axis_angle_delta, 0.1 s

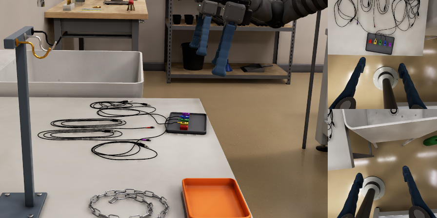R 579 -330 948, 18 0 -98, 1 -100 0, 124. L 598 83 977, 19 -4 -98, -20 -98 0, 104. Camera 876 1293 1231, -11 -95 -29, -99 11 2

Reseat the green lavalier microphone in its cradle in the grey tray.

right position: 0.0 0.0 0.0; rotation: -0.95 -0.12 -0.28 0.1
left position: -0.4 -0.1 0.3; rotation: 0.36 0.93 -0.01 1.4; gripper: 12.4
